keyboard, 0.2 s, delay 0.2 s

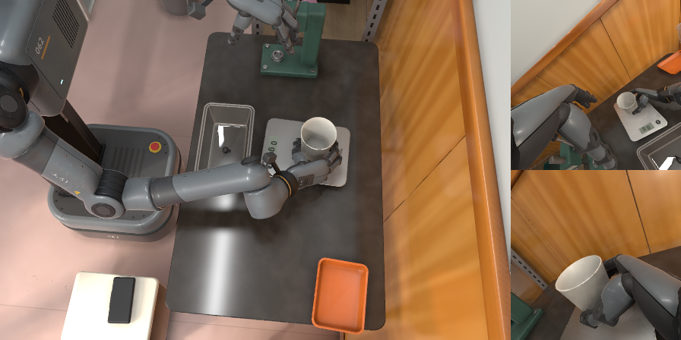R 141 966 479, 15 42 90, 99 -1 -16, 66, tips 17 6 124, 27 89 125, 6 88 124, -14 43 57. L 7 696 572, 0 100 0, -100 0 9, 96, tips 17 13 122, 29 -106 123, 6 -107 125, -18 -107 121. Camera 1029, -1 92 39, 100 1 0

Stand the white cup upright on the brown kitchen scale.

R> f4 x15
